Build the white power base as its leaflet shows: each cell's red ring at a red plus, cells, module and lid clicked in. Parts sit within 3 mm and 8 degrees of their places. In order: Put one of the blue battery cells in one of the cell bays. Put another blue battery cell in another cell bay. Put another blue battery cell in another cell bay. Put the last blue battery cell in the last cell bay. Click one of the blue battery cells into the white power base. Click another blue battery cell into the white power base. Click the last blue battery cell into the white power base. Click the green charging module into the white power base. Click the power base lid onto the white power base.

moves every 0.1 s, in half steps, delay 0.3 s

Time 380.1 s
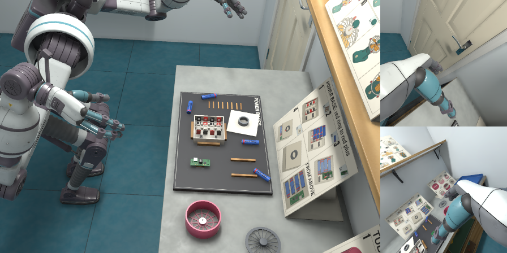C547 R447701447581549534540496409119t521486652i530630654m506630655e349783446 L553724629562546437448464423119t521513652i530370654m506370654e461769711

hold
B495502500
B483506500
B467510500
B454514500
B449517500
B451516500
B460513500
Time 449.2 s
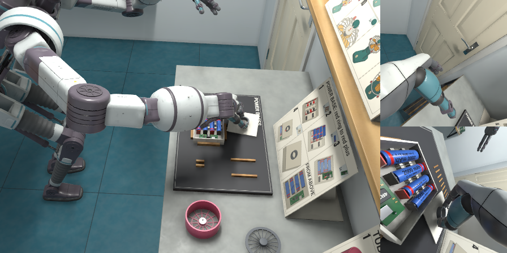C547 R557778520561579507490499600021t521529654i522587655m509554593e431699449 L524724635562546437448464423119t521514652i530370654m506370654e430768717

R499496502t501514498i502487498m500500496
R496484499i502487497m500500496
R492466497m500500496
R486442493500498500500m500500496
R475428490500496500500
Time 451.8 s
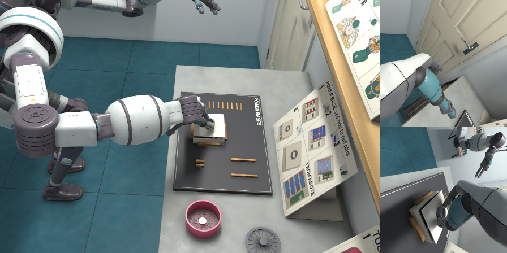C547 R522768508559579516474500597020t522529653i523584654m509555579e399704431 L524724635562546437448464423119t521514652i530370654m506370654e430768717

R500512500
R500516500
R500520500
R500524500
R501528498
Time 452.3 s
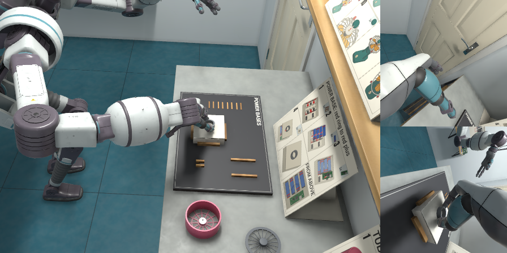C547 R522770508559579516475500597020t521529653i523584654m509555579e399705431 L524723635562546437448464423119t521514652i530370654m506370654e430768717

R503530499
R503502499499500502500
hold
hold
Rt501514497m500501500
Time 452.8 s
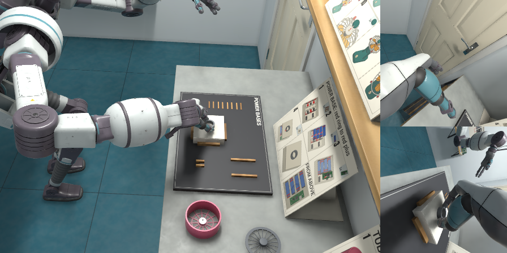C547 R522771508560578517475499597021t520528653i523584654m509555579e399705431 L524723635563546437448464423119t521514652i530370654m506370654e430768717

hold
hold
R500500500
hold
hold
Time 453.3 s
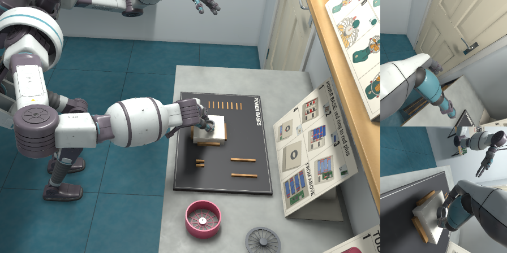C547 R522771508559579516475499597021t521529653i523584654m509556579e399705431 L524724635562546437448464423119t521514652i530370654m506370654e430768717

hold
R500500500
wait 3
R500502500499500502500t501511498i501489498
R500504500498498503500t500504499i500496499
Rt500499500i501500500
R502504501498500503500i500501500
R502498501t500499500
R500492500498500503500i500501500
R496480499t500498500i500503500
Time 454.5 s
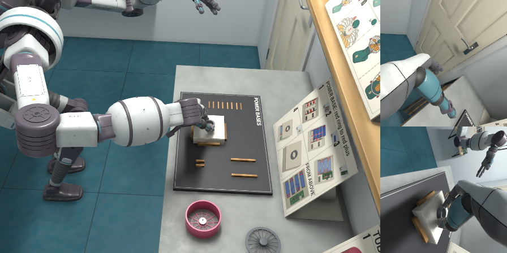C547 R522771508558580516474499597022t521527653i523585654m509556579e400704431 L524724635562546437448464423119t521514652i530370654m506370654e430768717

R491466499t500494500i499507500m500499503
R482450498t501491500i499511500m500500507
R474436499t501490500i499512500m500500507
R463430504t501489500i500512500m500500508
R453432509t500492500m500500506
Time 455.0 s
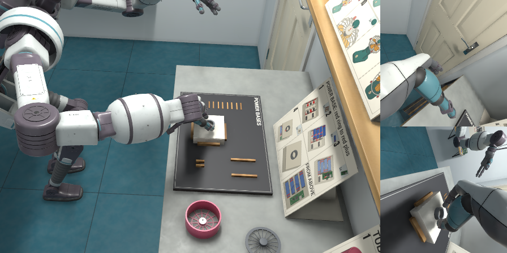C547 R521767508557581515474500597028t521524653i522589654m509555580e399703431 L524724635562546437448464423119t521514652i530370654m506370654e430768717

R442436514i500505500m500499505
R440440517m499500503
R442446518
R448450515m500500501
R458460512
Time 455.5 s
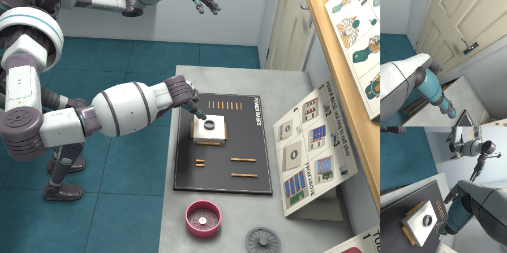C547 R511750509557581515474500597049t521511653i522605654m509555591e390705428 L524724635562546437448464423119t521514652i530370654m506370654e430768717

R470472508
R484484506
hold
hold
hold
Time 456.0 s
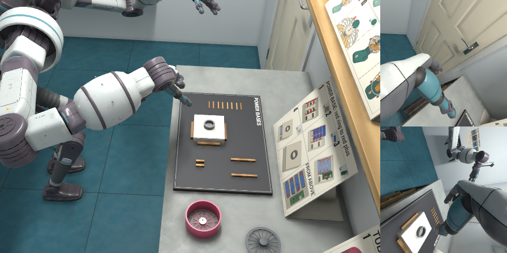C547 R498738513557581515474500597050t521510653i522606654m509554593e382710426 L524724635562546437448464423119t521514652i530370654m506370654e430768717

hold
hold
hold
hold
hold
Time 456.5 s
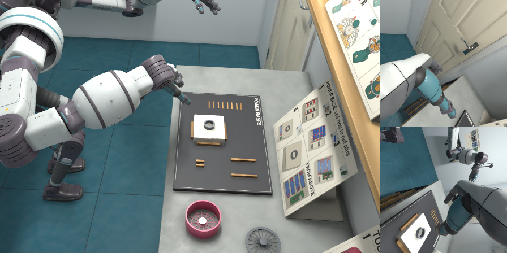C547 R498737513556581515474500597050t521510653i522606654m509554593e382710426 L524724635562546437448464423119t521514652i530370654m506370654e430768717

hold
hold
hold
hold
hold
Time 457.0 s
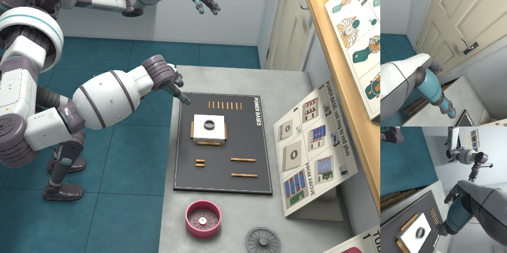C547 R498737513556581515474500597050t521510653i522606654m509554593e382710426 L524724635562546437448464423119t521514652i530370654m506370654e430768717

done
